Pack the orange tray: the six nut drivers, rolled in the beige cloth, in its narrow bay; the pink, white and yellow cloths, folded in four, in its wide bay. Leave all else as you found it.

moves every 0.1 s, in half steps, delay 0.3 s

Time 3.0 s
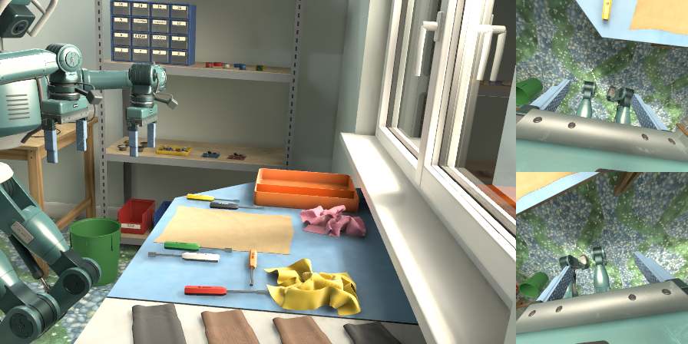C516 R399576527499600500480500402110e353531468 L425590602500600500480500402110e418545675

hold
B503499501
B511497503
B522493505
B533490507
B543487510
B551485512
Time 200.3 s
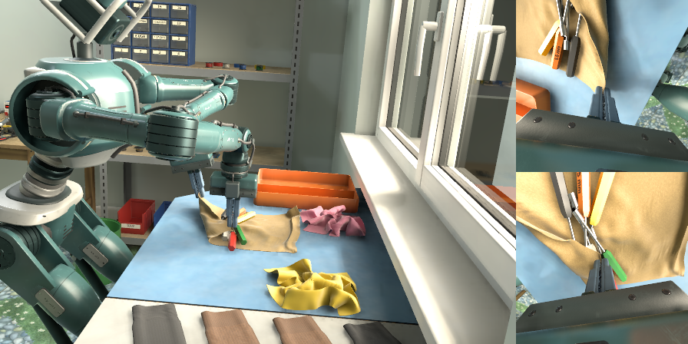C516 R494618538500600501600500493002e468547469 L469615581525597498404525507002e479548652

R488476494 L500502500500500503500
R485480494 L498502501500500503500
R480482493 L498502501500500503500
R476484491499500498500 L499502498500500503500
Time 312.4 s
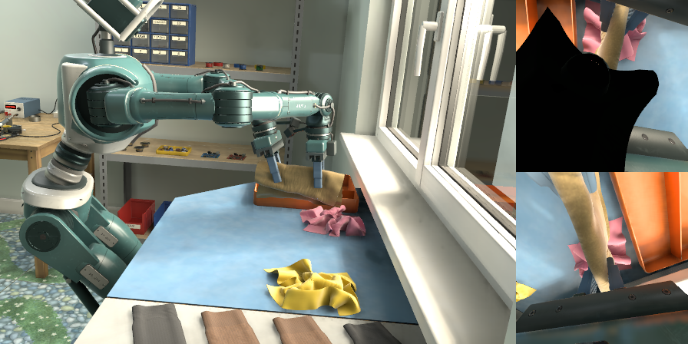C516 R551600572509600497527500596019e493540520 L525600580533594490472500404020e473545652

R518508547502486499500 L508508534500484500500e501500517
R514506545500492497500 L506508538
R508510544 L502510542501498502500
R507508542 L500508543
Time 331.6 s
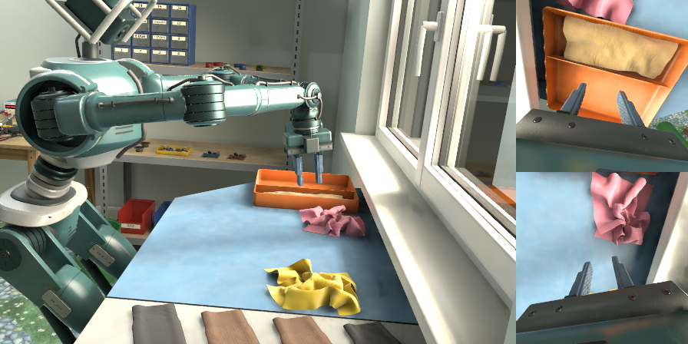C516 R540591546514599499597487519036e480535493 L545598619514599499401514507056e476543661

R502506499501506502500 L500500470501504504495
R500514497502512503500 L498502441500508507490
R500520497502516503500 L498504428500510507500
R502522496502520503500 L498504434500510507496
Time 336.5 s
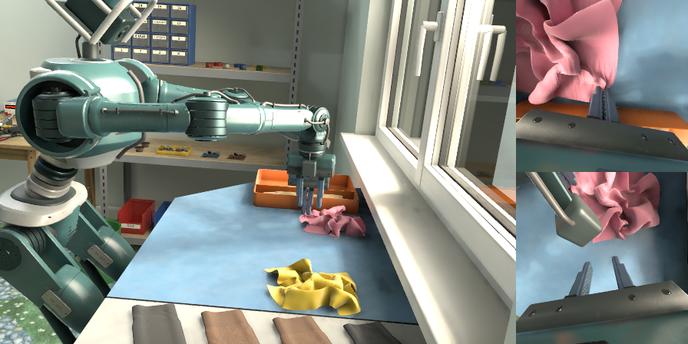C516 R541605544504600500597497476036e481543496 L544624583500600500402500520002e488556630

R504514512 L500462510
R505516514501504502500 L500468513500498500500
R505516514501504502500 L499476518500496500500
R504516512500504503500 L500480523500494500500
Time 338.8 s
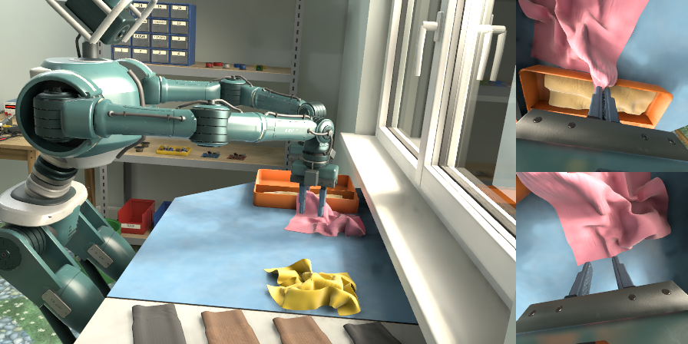C516 R543612550500600500595500468036e481549508 L544609593500600500401500511002e486548640

R470526510
R476524511
R482524506
R490520503
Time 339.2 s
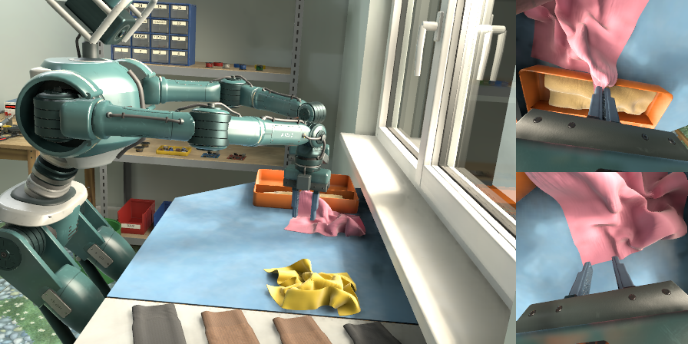C516 R539616552500600500595500468036e481550504 L544609593500600500401500511002e486548640

R496516501500502500500
R497514502
R498512501e501500504
R500508500
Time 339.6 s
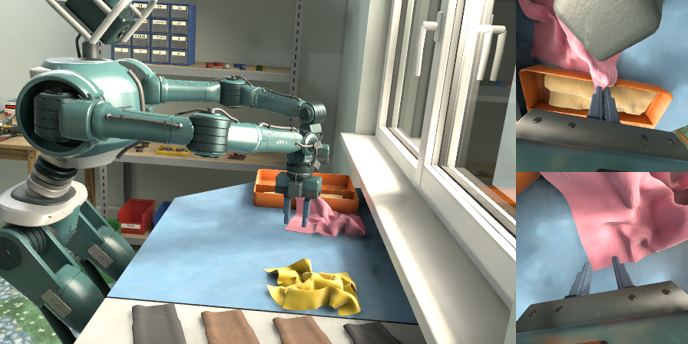C516 R534622554500600500595500467036e481553502 L544609593500600500401500511002e486548640

R500502500
hold
R500500500500500500497
hold
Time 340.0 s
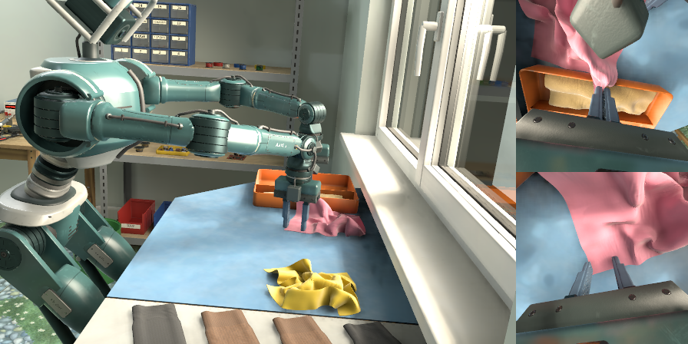C516 R534624554500600500594500467036e481553502 L544609593500600500401500511002e486548640

hold
R503502500
hold
hold
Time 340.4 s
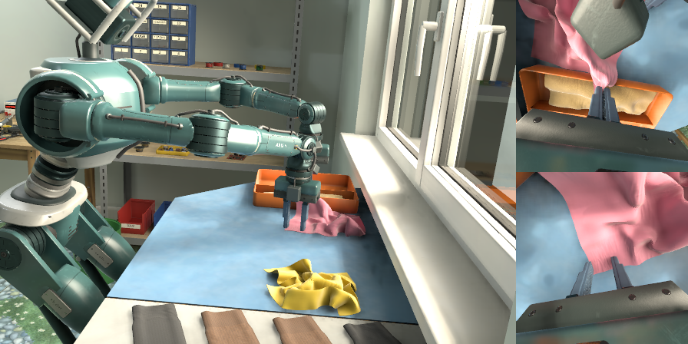C516 R534624554500600500594500467033e481553502 L544609593500600500401500511002e486548640

hold
R500502500500500500496
R497502500500500500490
R496502501500500500490
R497502500500500500496
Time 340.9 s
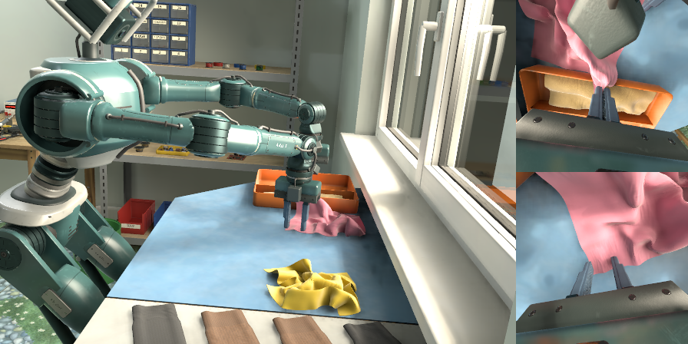C516 R534624554500600500594500467033e481553502 L543609593500600500401500511002e486548640

R498502501
R498502501500500500495
hold
R497502500500500500496
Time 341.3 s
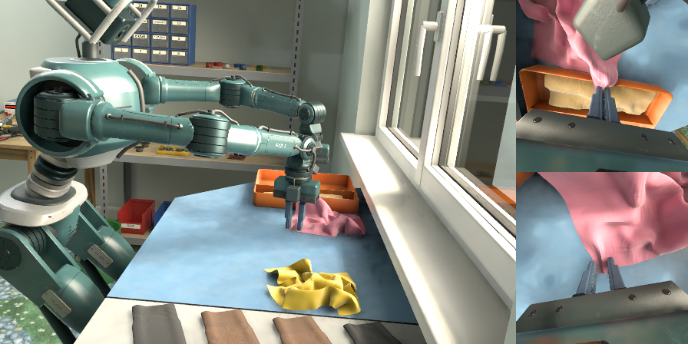C516 R533624554500600500594500467020e481553502 L544609593500600500401500511002e486548640

R496502501
R496502501500500500497
hold
R498502501500500500495
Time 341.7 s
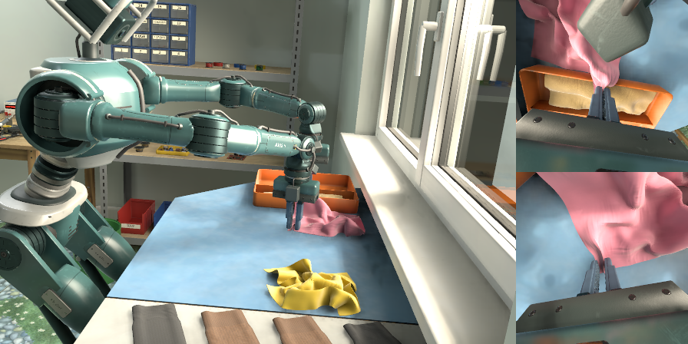C516 R533624554500600500594500467011e481553502 L544609593500600500401500511002e486548640

hold
R497502500
hold
R498502501
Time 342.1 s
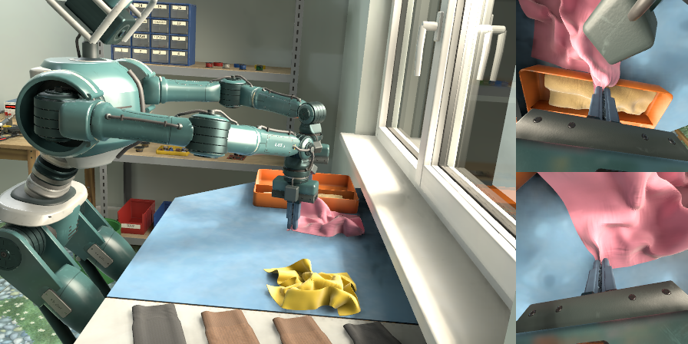C516 R533624554501600500594499467002e481553501 L544609593500600500401500511002e486548640

hold
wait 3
R498476491500494497500 L494484495500498497500
R497450482499490496500 L486470488501496494500
R497436477500490493500 L482462486500498493500
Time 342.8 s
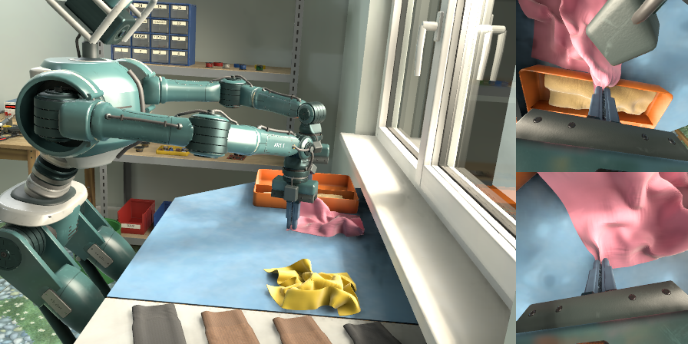C516 R532624554501600500594499467002e481553501 L544609593500600500401500511002e486548640

R495438476500488493500e497458462 L479462486498498494500
R486434475499488496500e491452459 L471456485499498496500
R475428474499490496500 L461450482501498494500
R465424471498490494500 L454444482500498493500
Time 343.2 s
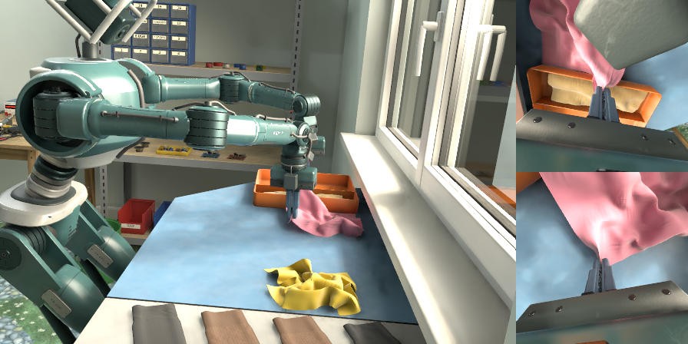C516 R532614551505600500596495473002e481548495 L540603591504600500401504510002e485545643

R459422469498490494500 L450440480500498493500e489462518
R453424471498490494500 L444442482499498496500
R449426473499490496500 L442442484499500496500
R450430478498492497500 L443444485499500496500
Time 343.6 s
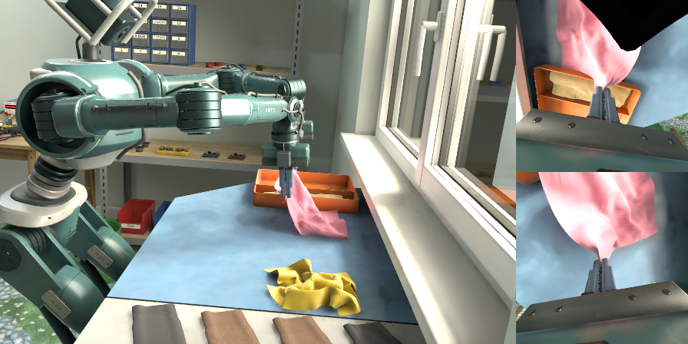C516 R527600545509600499598491481002e478538485 L533593587509600499401509508002e483540647

R450434480498494497500 L445446487500500497500
R451442485499496498500 L447452490500500497500
R452448489499496498500 L448456494
R450452493e478468481 L448458494
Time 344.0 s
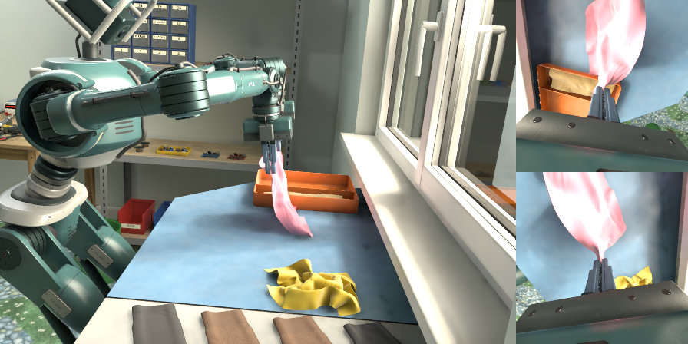C516 R515581539514599499598486488002e472528474 L519578583514599499401514507002e481533651

R450454493499498498500 L448460494499500498500
R450456493500498497500 L446460496e488474507
R451456495 L448462497e486470505
R449458496499498498500 L448464497502500499500
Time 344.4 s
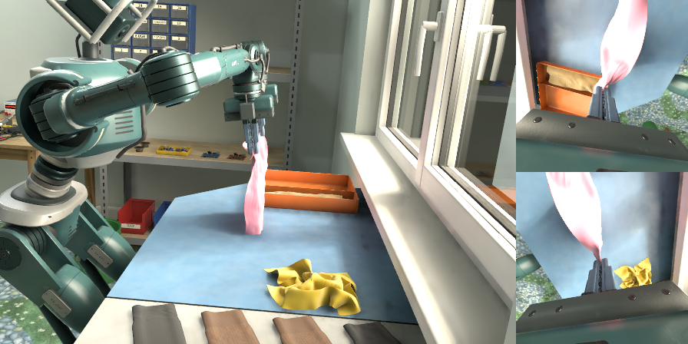C516 R504570537515599499598485491002e467522468 L507568582515599499401515508002e479528652

R448462497 L448464497
R446464498 L449466499
R450468498500498500500 L453470501499500498500
R470482500 L470482500
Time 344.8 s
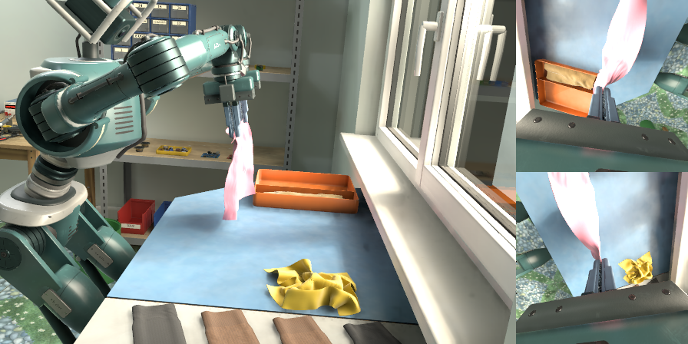C516 R492560536517598499598483492002e463516465 L495560581517599499402517507002e476522654

hold
hold
R502500499
hold
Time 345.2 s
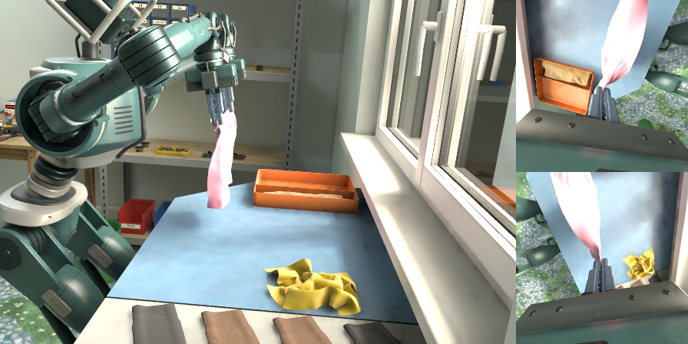C516 R484555536518598499598482493002e460513463 L487555581518598498402518507002e474518654

hold
hold
hold
hold
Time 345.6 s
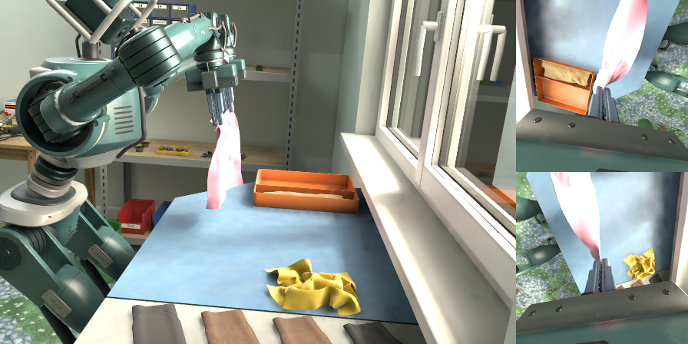C516 R484555536517598499598483493002e460513463 L487555581517598498402517507002e474518654

hold
hold
hold
hold
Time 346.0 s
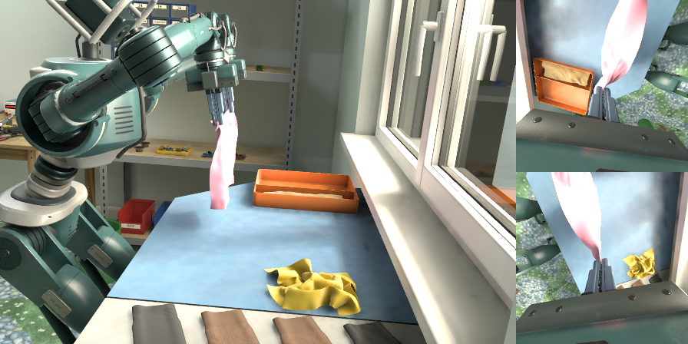C516 R484555536517598499598482493002e460513463 L487555581517598498402517507002e474518654

hold
hold
hold
hold
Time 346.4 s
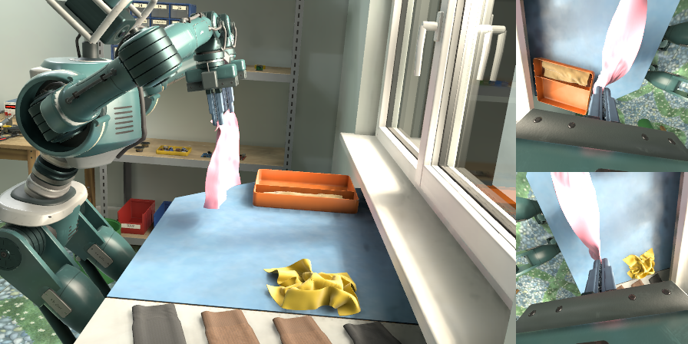C516 R484555536517598499598482493002e460513463 L487555581517598498402517507002e474518654

hold
hold
hold
hold
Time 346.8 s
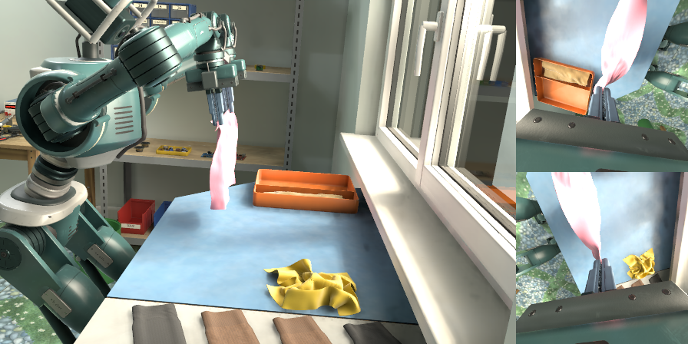C516 R484555536517598499598482493002e460513463 L487555581517598498402517507002e474518654

hold
hold
hold
hold
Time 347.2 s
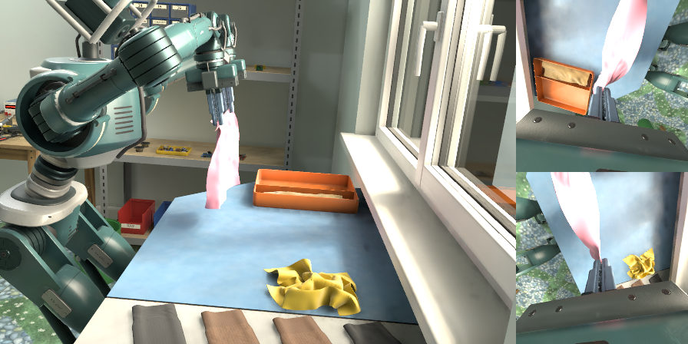C516 R484555536517598499598482493002e460513463 L487555581517598498402517507002e474518654

hold
hold
hold
hold
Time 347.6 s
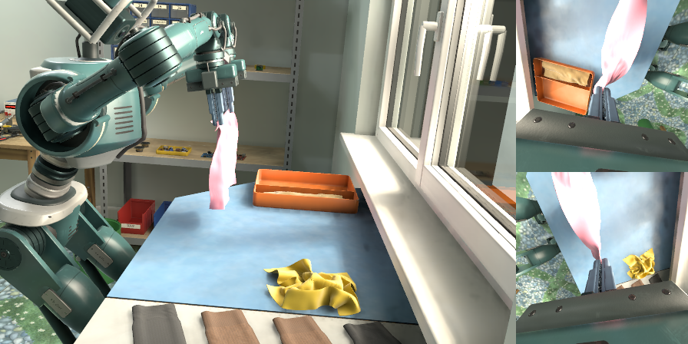C516 R484555536517598499598482493002e460513463 L487555581517598498402517507002e474518654

hold
hold
hold
hold
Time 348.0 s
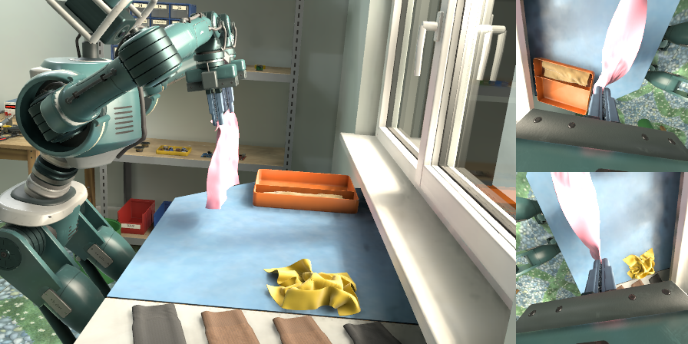C516 R484555536517598499598482493002e460513463 L487555581517598498402517507002e474518654

hold
hold
hold
hold
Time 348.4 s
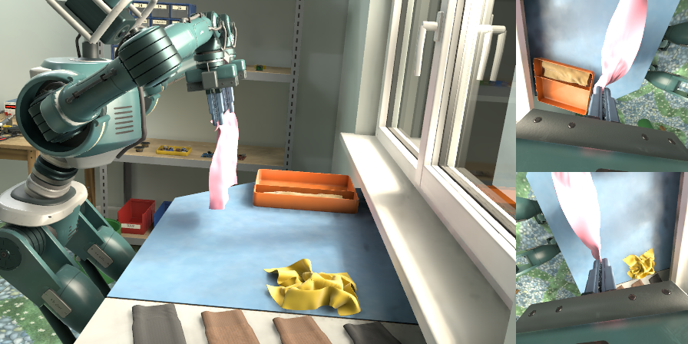C516 R484555536517598499598482493002e460513463 L487555581517598498402517507002e474518654

hold
hold
hold
hold
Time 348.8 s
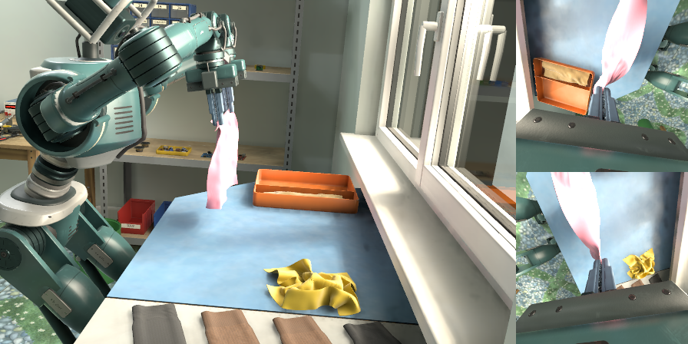C516 R484555536517598499598482493002e460513463 L487555581517598498402517507002e474518654

hold
hold
hold
hold
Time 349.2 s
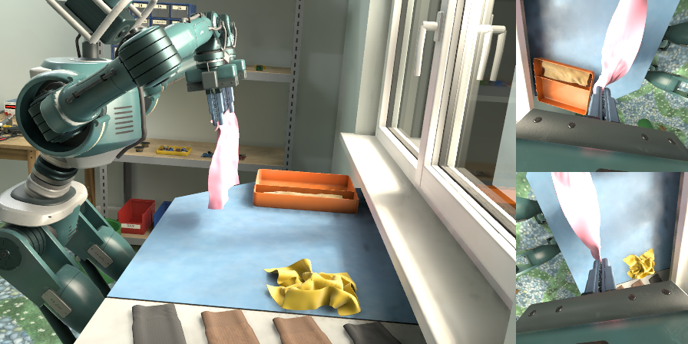C516 R484555536517598499598482493002e460513463 L487555581517598498402517507002e474518654

hold
hold
hold
hold
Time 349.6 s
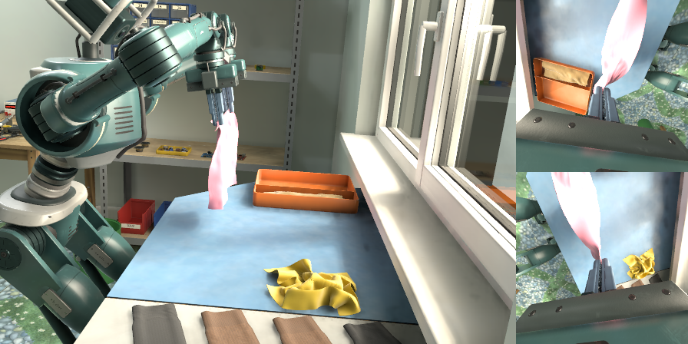C516 R484555536517598499598482493002e460513463 L487555581517598498402517507002e474518654

hold
hold
hold
R496514495500500503500 L497514502500500503500
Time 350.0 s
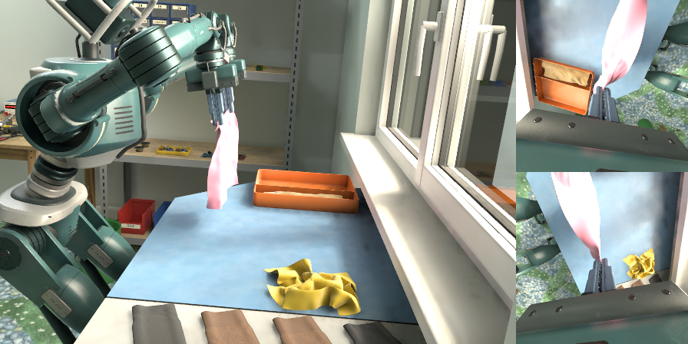C516 R484555536517598499598482493002e460513463 L487555581517598498402517507002e474518654

R494528492499500506500 L494528505501500504500
R494534489500500507500e498512487 L495534504502500506500
R494532489502500506500 L497532502500500507500
R497532492501500504500 L497532502499500506500
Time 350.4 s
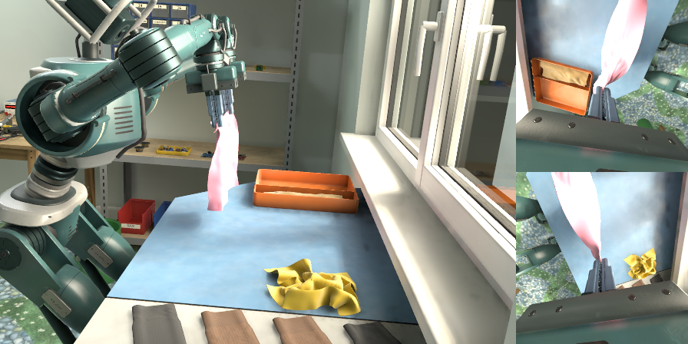C516 R483557535516599499598484493002e460513463 L487557581516599498402516507002e474519655

R499532496499500506500 L500532503499500506500
R508530497500500507500 L510532503500500507500
R520530497500500507500 L520530500502500506500
R532532499499500506500 L530530497501500504500
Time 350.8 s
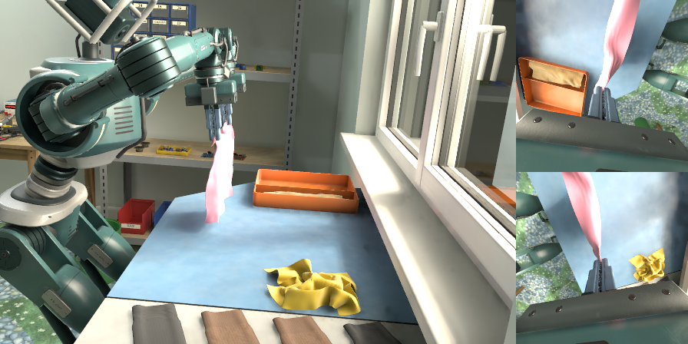C516 R483563533512599499599488493002e460517460 L486563582512599499401512508002e475523656

R536532498501500504500 L538530497499500506500e508514494
R540530497501500504500 L540532497499500506500
R542532496501500504500 L542532496501500504500
R543538497501500504500 L542536498501500504500
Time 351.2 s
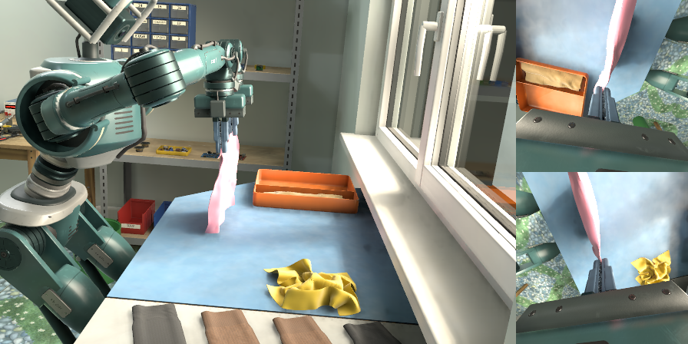C516 R487571533506600499600493492002e462521461 L491571582506600500401506508002e477527655

R543540497501500504500 L543540497501500504500
R544544499501500504500 L543546497499500506500
R544546499501500504500e515518516 L545546496499498506500
R546548498501500504500 L546548498
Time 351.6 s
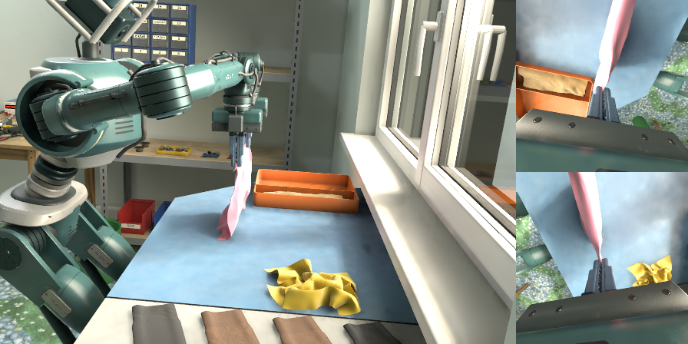C516 R497579532503600500600497492002e465526462 L500579581502600500400502508002e479531653

R548546496501500504500 L546548498500500503500
R546546498 L545546496501500504500
R546546498500500503500 L546546498e512516476
R545544496 L545544496500500503500
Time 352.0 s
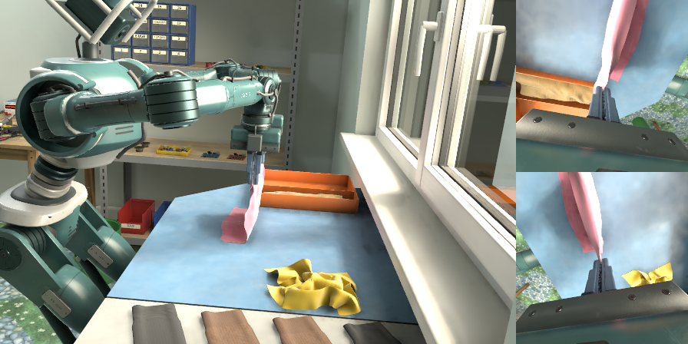C516 R505588531499600500600501492002e469531465 L509588581499600500400499507002e482537650

R546542498 L548542496
R548542496501500502500 L548542496
R548542496 L545542496500500500500
R543538497 L543538497
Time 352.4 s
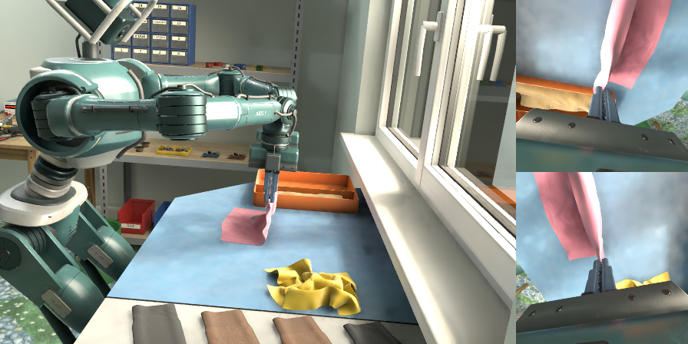C516 R517599530496600500600504492002e473537470 L520599580495600500400495507002e484542644

R542532498 L542534498500500500500
R540526497 L540526497
R538520497 L538520497
R536514498 L535514496
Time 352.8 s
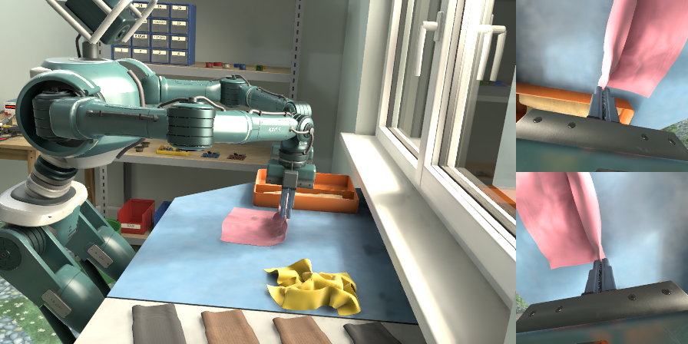C516 R527608530495600501600505492002e476543476 L531608579495600500400495507002e487547638

R534512499499500498500 L533512497
R532510499e509504528 L532510499500500497500
R529508498500500497500e508500524 L529508498
R517504499 L517504499
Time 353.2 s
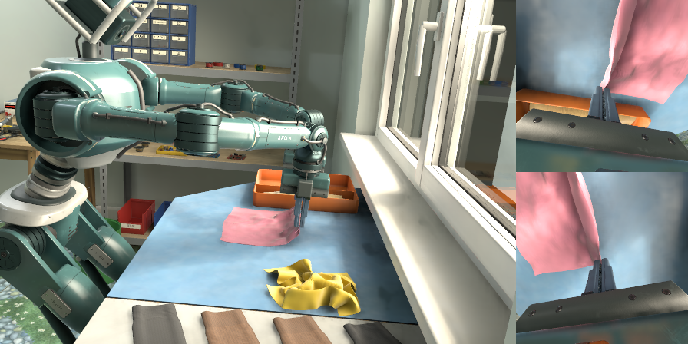C516 R535613529495600501600505492002e478547482 L539612578495600500400495507002e488550631

hold
R500500500
hold
R497498500 L497498500
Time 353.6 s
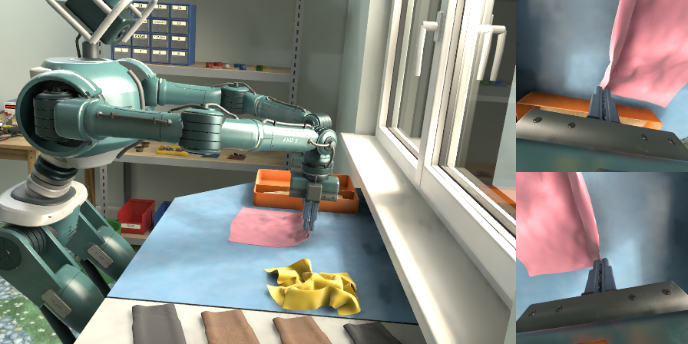C516 R540614529497600501600503492002e479548487 L544614578496600501400496507002e489551625

R484486502499500498500 L486486501499500498500
R468474504 L470474503499500496500e496478541
R458472504499500496500 L462474506499500496500
R454480502501500494500 L456482506499500496500
R448490504501502494500 L452490506501502494500
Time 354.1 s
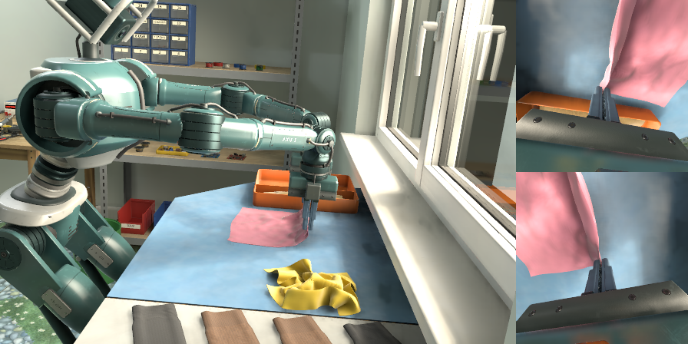C516 R539614529497600500600503492002e479547485 L543614578496600500400496508002e488551628

R442498506500504493500 L446496508500504493500
R438500507500506493500 L443500508500506493500
R436502506500506493500e483486465 L442502506500506493500e482492542
R438512504e486490475 L445512507e490494533
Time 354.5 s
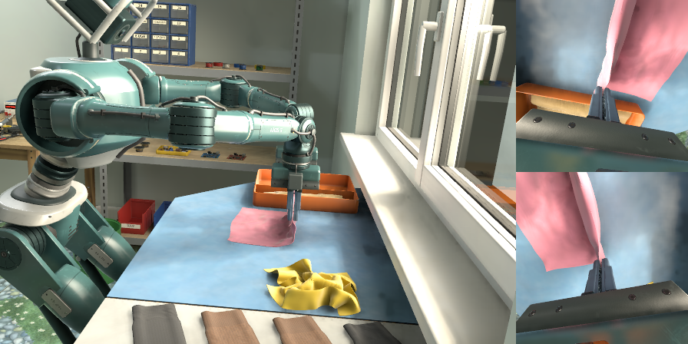C516 R528608530502600500600498492002e476543476 L533608579502600500400502508002e487547638

R442524504 L448522507
R451532505 L454532505500500500500
R455536504 L459536506
R467532503500500503500 L470532503501500502500
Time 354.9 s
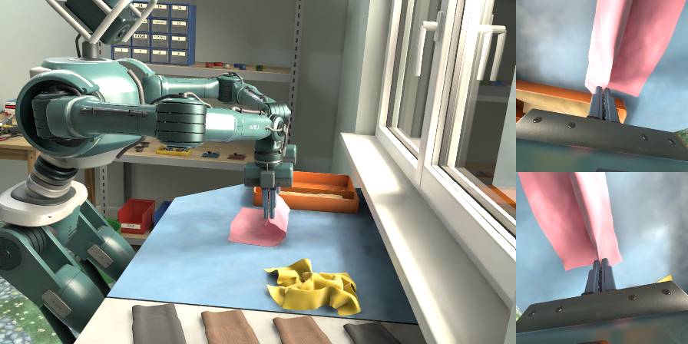C516 R515609531507600499599493488002e472541468 L520609581507600499401507512002e483546648

R480528503501500504500 L480526503501500504500
R486526501501500504500 L486524501499500506500
R486524501499500506500 L488524501500500507500
R488522501500500507500 L490524500500500507500
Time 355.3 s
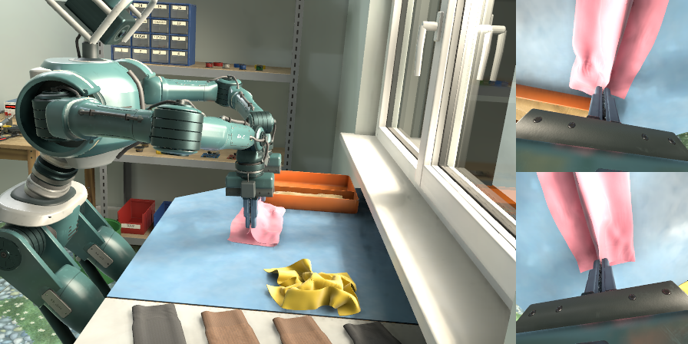C516 R505616532507600500599493488002e471544466 L511616582507600500401507512002e482549652

R493520500500500507500 L492520499500500507500
R497512500501500504500 L496514501
R500504500
R500500500
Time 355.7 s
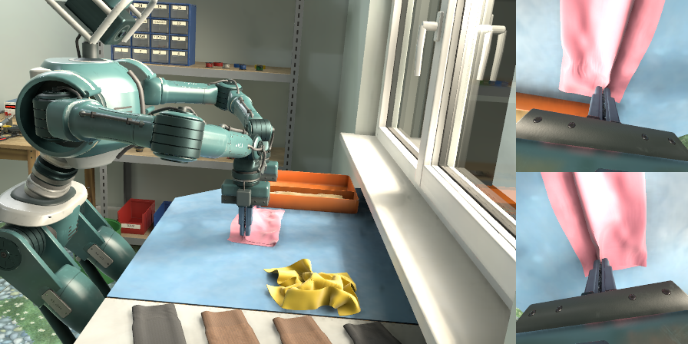C516 R502622533502600500599498488002e471547466 L508622582502600500401502512002e482552651

hold
R500500500500500500510 L500500500500500500510
R497500500498500501507 L497500500500500500508
R494500499498500501512 L494500499500500500508
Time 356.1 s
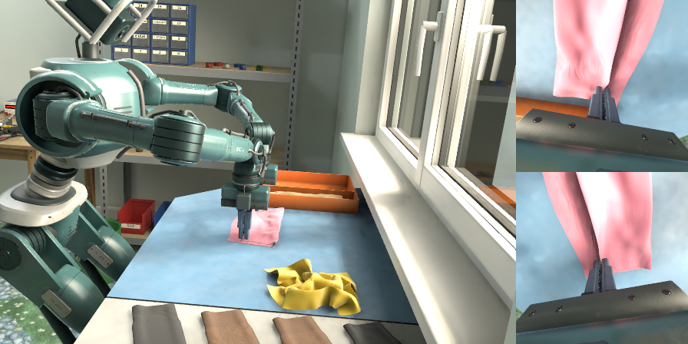C516 R501623533500600500599500488002e471548466 L508623582500600500401500512002e482553651

R492500499500500500500 L493500500
R492500499500500500512 L491500502500500500508
R492500499 L491500502
R493500498500500500506 L493500500500500500507
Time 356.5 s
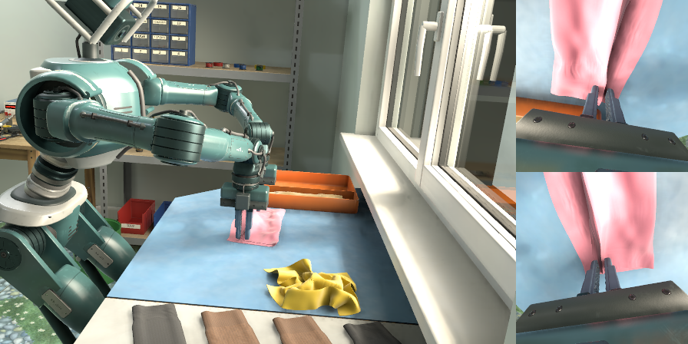C516 R501623533500600500599500488011e471548466 L507623583500600500401500512014e482553651

R493500498 L493500500
R493500500500500500507 L493500500500500500506
R493500500 L493500500
R492500499 L493500500
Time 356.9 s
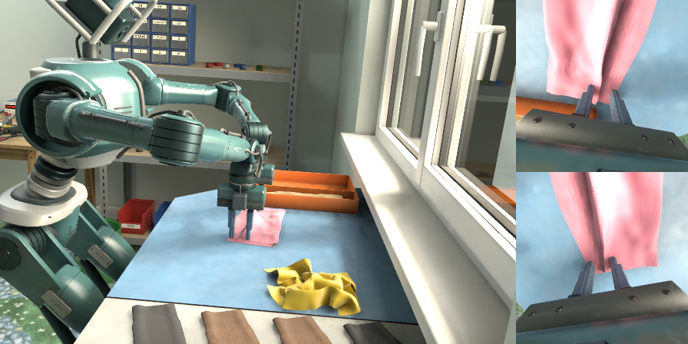C516 R499623532500600500599500488029e471548465 L505623583500600500401500512029e481553652

R492496499 L494496502
R493488500 L494488502
R491474502e498480497 L490474500
R490458500 L489458498
